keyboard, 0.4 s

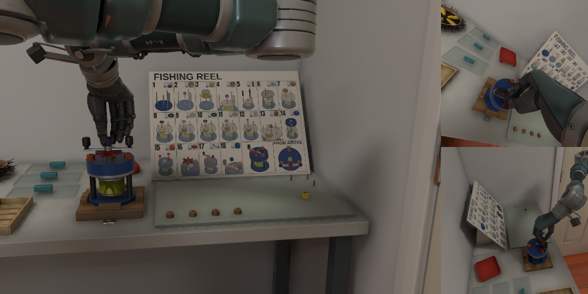R -229 200 820, 0 100 0, -2 0 100, 4, tips 16 38 124, 21 54 125, 3 59 126, -12 51 122, -27 52 109. Base. Camera 361, 0 26 97, 100 -1 0

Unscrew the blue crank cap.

> z4 thumb 1 -15 5 index 1 8 2 middle -1 10 4 ring 0 2 0 little 0 3 0
